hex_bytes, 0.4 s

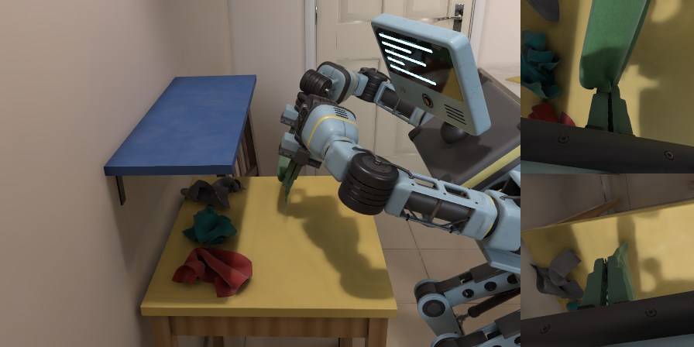R 59 602 1411, -39 92 1, 92 39 -6, 4. L 45 603 1185, -39 92 2, 92 39 -5, 2. Base. Camera 715, -2 44 90, 100 5 0

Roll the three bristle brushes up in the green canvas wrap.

800800800800800800F62800800800800800800F8E800800800
